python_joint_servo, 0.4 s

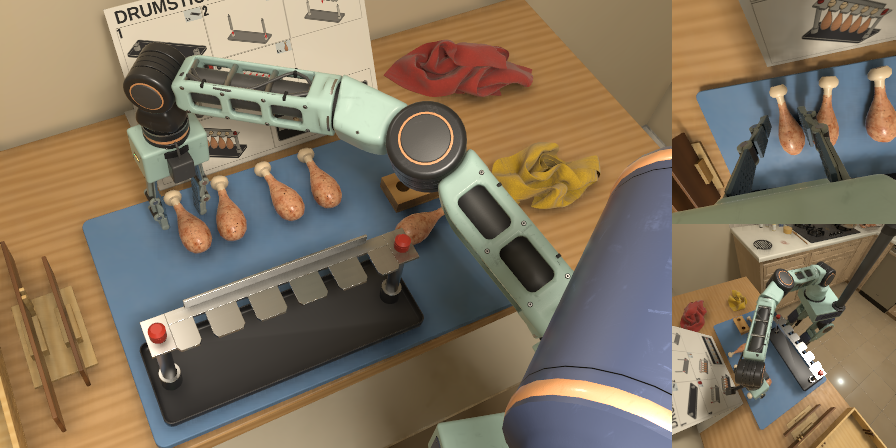R joints -20 74 67 49 -63 84 -135, 522 455 54, 0 0 -100, 34 -94 0, 49. Torso joints 337. Base. Camera -194 403 1037, 55 -15 -82, -18 -98 6
arm.servo_j([-0.356, 1.294, 1.164, 0.861, -1.091, 1.462, -2.355])
arm.gripper.move(0.049)
torso.move(0.337)
base.move(0.000, 0.000, 0.000)

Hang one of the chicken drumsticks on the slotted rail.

arm.servo_j([-0.352, 1.306, 1.155, 0.875, -1.095, 1.439, -2.349])
